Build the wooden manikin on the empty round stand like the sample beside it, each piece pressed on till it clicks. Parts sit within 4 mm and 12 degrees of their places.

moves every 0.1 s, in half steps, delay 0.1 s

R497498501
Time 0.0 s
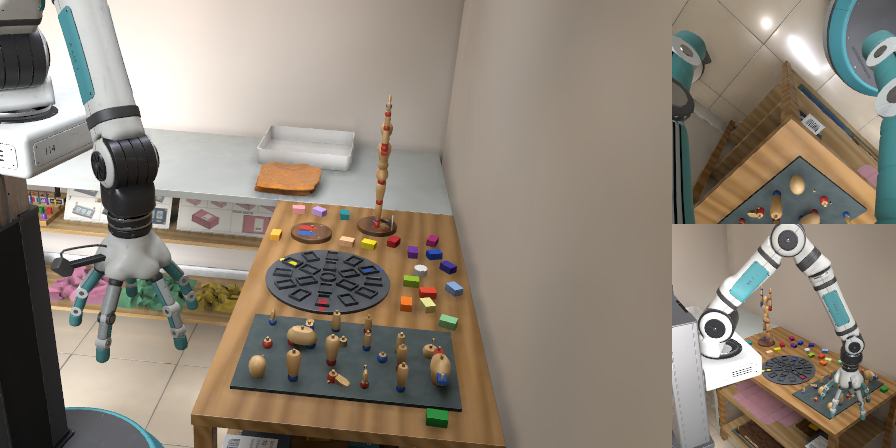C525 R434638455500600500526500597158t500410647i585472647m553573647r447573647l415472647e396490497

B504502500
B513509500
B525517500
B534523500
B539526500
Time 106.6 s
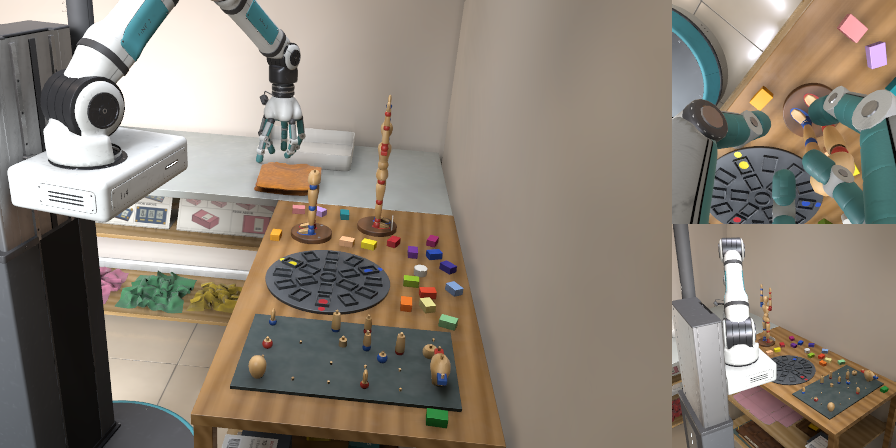C525 R473638668500600499595500468035t500471647i539488647m513518647r486520647l414472646e423519599

hold
hold
R498484499t500491500i497501500m509512500r492511500l530510505
R501470498500498500500t500488499i500500499m511515499r490513499l547515500
R510470498500494500500t500489500i501499500m510514500r491512500l540513499
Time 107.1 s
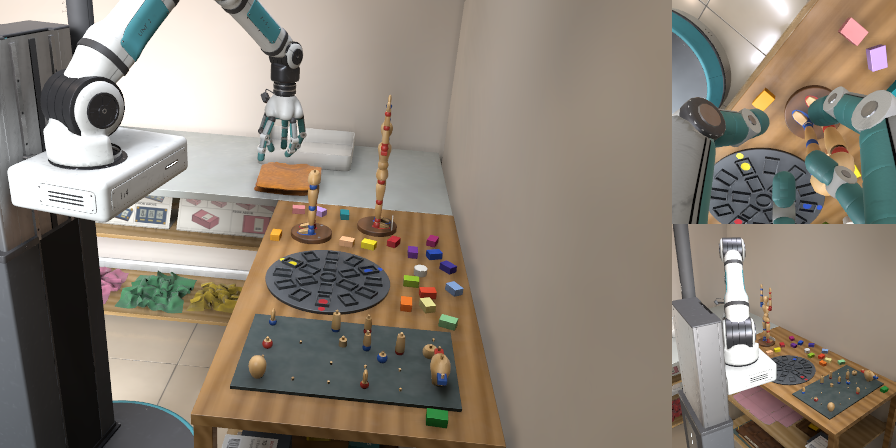C525 R473635668500600500595500469052t500464647i538488647m519526647r480527647l439480651e422518598

R520480498500488500500t500494500m506508500r495507500l521507496
R528490497500478500500
R528496495500472500500
R529498493500468500500i501500500
R528500490500466500500
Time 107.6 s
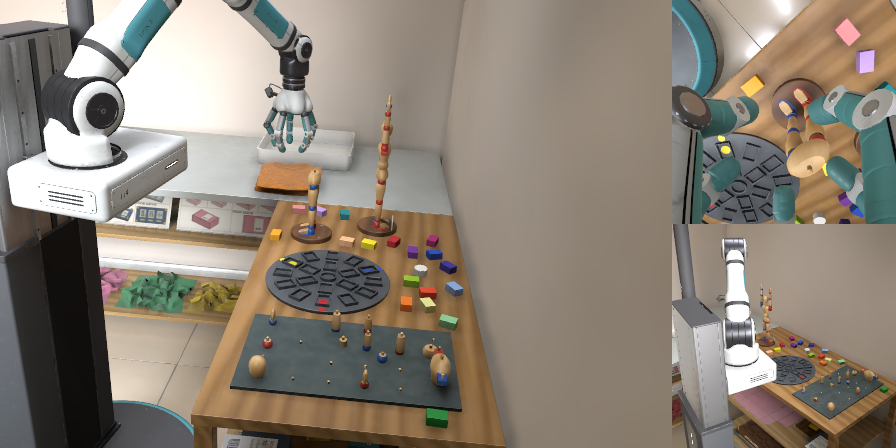C525 R480633667499600499599501490068t500458647i539487647m525534647r476534647l459487647e425520597

R526502490500466500500l501500500
R525502491500468500500
R526504490501468498500
R525506487501466498500
R523508486500466500500
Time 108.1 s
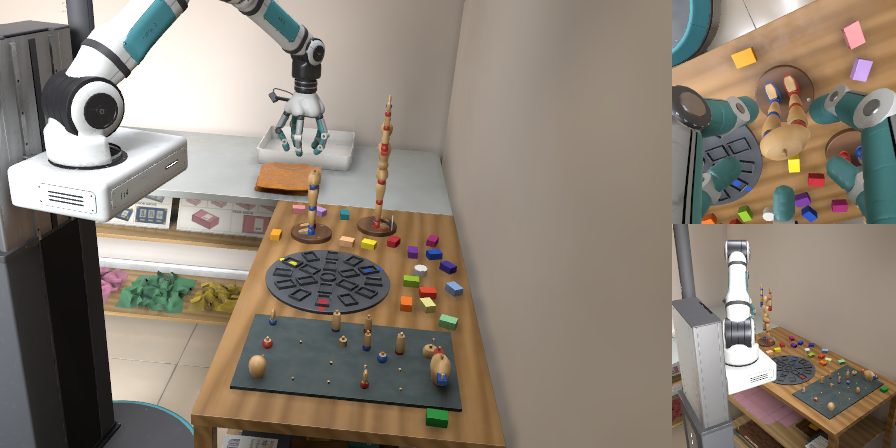C525 R488634665500600499598500522068t500458647i540487647m525534647r476534647l460487647e429522597

R523510488500468500500
R523512488500468500500
R522514485500468500500
R519518482500474500500
R516522483500482500500
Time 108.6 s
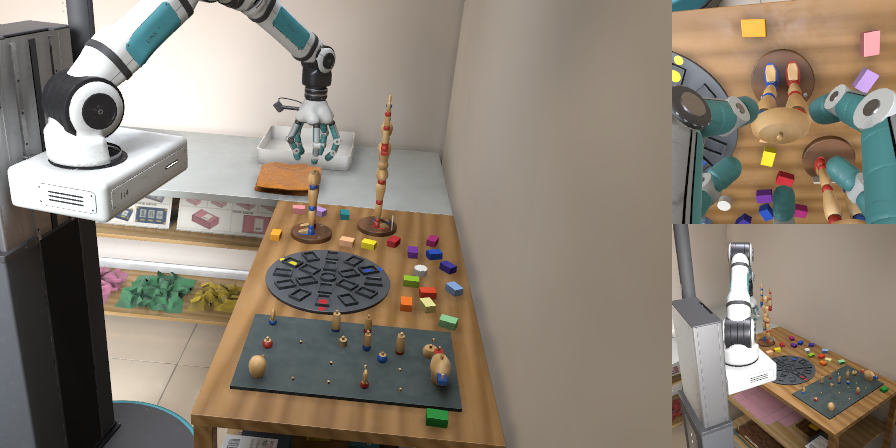C525 R495639661499600499586501550068t500458647i540487647m525534647r476534647l460487647e433525597

R509524489500490500500
R502522496
R498512499
hold
hold
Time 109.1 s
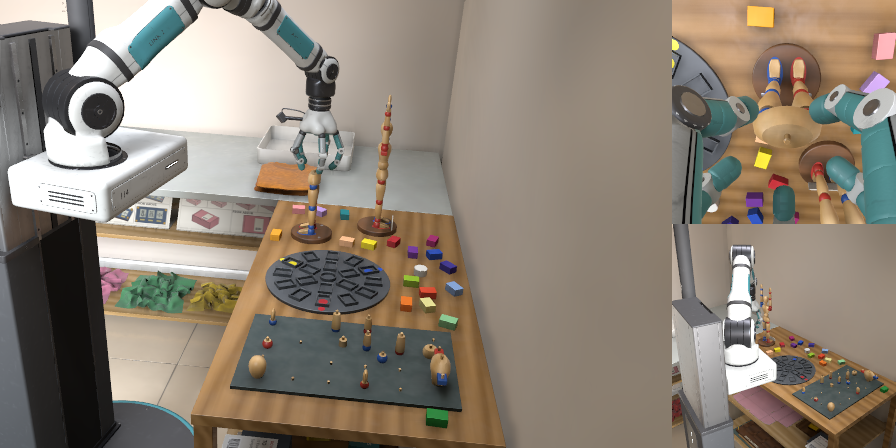C525 R496643660499600499585501553068t500458647i540487647m525534647r476534647l460487647e435528598

hold
R496506500503498499500
R495516502
R497524501
R498526499501500498500
R498524499
